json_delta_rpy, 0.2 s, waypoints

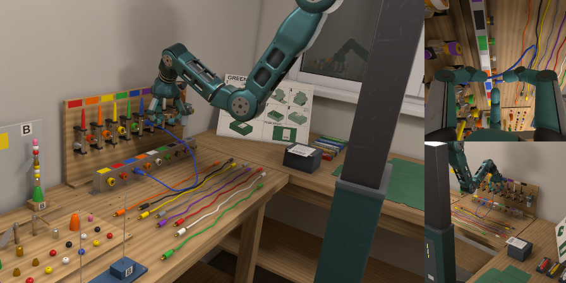R 530 -36 1025, 0 1 -100, -80 60 1, 31, tips 0 -24 137, 20 12 136, -21 12 136. Base. Camera -167 1000 1403, 42 -85 -32, -88 -47 10

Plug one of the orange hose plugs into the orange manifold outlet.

{"arm": {"position": {"x": -46.6, "y": 65.8, "z": -10.0}, "rotation": {"roll": 1.0, "pitch": -0.2, "yaw": 5.6}, "thumb": {"thumb_x": 0.0, "thumb_y": -0.8, "thumb_z": -0.4}, "index": {"index_x": 0.5, "index_y": 0.4, "index_z": -0.4}, "middle": {"middle_x": -0.1, "middle_y": 0.4, "middle_z": -0.1}}, "base": {"forward": -0.3, "left": 0.0, "turn_left": 0.0}}
